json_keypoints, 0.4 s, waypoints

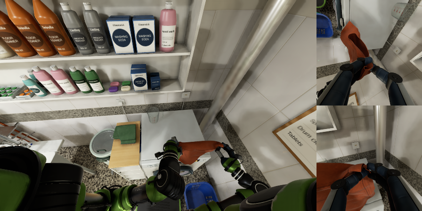R 393 -367 1170, 96 -3 -26, -4 -100 -3, 0, tips 0 -9 143, 12 2 146, -12 2 145. L 341 -78 1263, 57 -33 -75, 82 33 48, 0, tips 0 1 144, 12 -1 147, -12 -6 147. Base. Head 5 48. Camera 110 6 1823, 67 6 -74, 9 -100 0
{"right": {"points": [277.2, -362.8, 1201.8, 393.3, -356.8, 1170.4, 392.4, -376.8, 1169.7], "thumb": [0.0, -8.9, 143.2], "index": [11.5, 2.5, 145.8], "middle": [-11.5, 2.0, 145.1]}, "left": {"points": [272.2, -38.8, 1353.3, 348.9, -74.7, 1267.7, 332.6, -81.3, 1258.2], "thumb": [0.0, 1.4, 143.6], "index": [11.5, -1.0, 146.9], "middle": [-11.5, -5.8, 147.1]}, "base": [0.0, 0.0, 0.000], "head": [0.086, 0.839]}

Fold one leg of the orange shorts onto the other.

{"right": {"points": [252.2, -363.8, 1201.8, 368.2, -357.6, 1170.1, 367.4, -377.5, 1169.6], "thumb": [0.0, 17.7, 126.9], "index": [11.5, -20.8, 131.2], "middle": [-11.5, -19.0, 132.6]}, "left": {"points": [245.8, -36.4, 1353.1, 323.0, -72.2, 1267.9, 306.7, -78.9, 1258.3], "thumb": [0.0, -26.9, 123.6], "index": [11.5, 24.7, 131.1], "middle": [-11.5, 20.7, 132.4]}, "base": [-0.2, 0.0, 0.000]}
